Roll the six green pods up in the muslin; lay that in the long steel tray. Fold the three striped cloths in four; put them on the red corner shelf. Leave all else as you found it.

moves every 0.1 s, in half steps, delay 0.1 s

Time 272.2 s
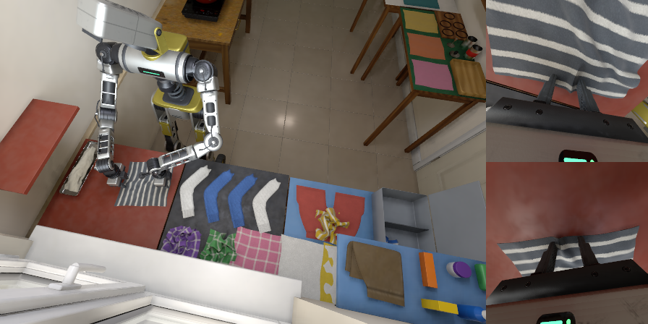C564 R350798361500600500503500600041e335744431 L406798361500600500502500600040e472733388

hold
R500508504502500500495 L502506502500500500495
hold
R500510504502500500494 L502506500502500500494
hold
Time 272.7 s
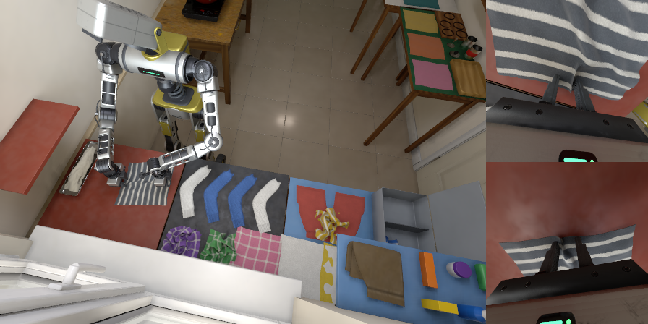C564 R350798361499600500503500600030e335744431 L406798361500600500502500600029e472733388

R498510502502500500494 L502506500500500500495
hold
R500508504500500498495 L502506502502500498494
hold
R500510502502500500495 L500508500500500500496
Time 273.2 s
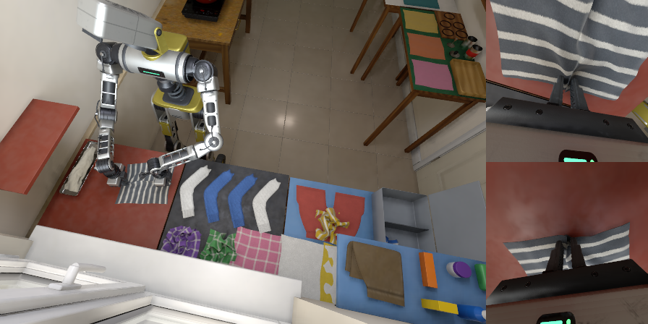C564 R350798361500600500502500600015e335744431 L406798361500600500502500600014e472733388

hold
R500508502502500500496 L502506502500500500497
hold
R498510504 L502506500502500500495
hold
